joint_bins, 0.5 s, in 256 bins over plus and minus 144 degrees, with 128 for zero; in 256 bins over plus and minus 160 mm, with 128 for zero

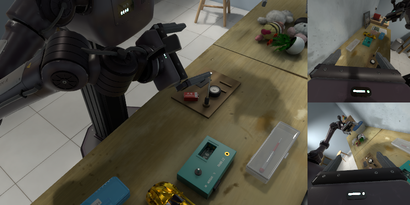R joints 8 64 11 130 -57 33 -74, 407 -123 290, 19 94 -29, 75 -33 -58, 110. L joints 48 85 -39 105 -46 47 -114, 502 250 270, 28 -88 -39, -94 -33 7, 110. Torso joints 622. Base. Camera 633 -543 619, -44 54 -72, 80 59 -5

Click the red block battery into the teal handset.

158 114 99 129 122 117 144 103 128 128 128 128 128 128 128 255 127 128 128 128
